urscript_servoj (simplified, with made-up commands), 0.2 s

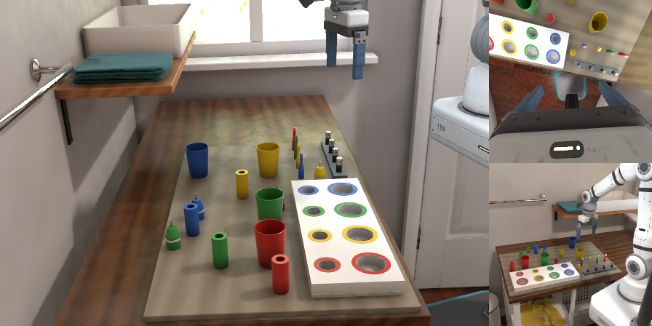R joints 5 4 124 0 52 -5, 441 -32 288, 0 0 -100, 0 -100 0, 110. Torso joints 564. Base. Camera 977 1001 570, -26 -88 -40, -95 30 -4
servoj([0.0835, 0.0754, 2.1605, -0.0006, 0.9054, -0.0831])
rq_move(0)
set_torso([0.564])
set_base([0.000, 0.000, 0.0000])

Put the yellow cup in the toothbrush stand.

servoj([0.0872, 0.0779, 2.1583, 0.0007, 0.9061, -0.0877])
set_base([0.018, 0.000, -0.1054])
